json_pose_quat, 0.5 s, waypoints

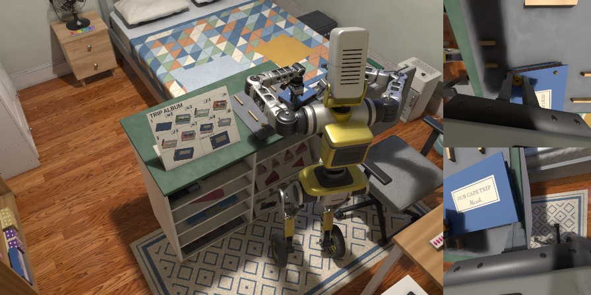R 517 -131 874, 21 28 -94, 48 -86 -15, 0. L 464 39 887, 0 0 -100, 99 13 0, 20. Base. Camera -1004 633 2245, 66 -8 -75, -16 -99 -3
{"right": {"position": [0.517, -0.131, 0.874], "rotation": [0.111, -0.955, -0.236, -0.139], "gripper": 0.000}, "left": {"position": [0.464, 0.039, 0.887], "rotation": [0.001, -0.660, -0.751, 0.001], "gripper": 0.020}, "base": [0.000, 0.000, 0.000]}

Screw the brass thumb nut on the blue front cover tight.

{"right": {"position": [0.517, -0.131, 0.875]}, "left": {"rotation": [0.001, -0.937, -0.351, 0.000], "gripper": 0.014}}
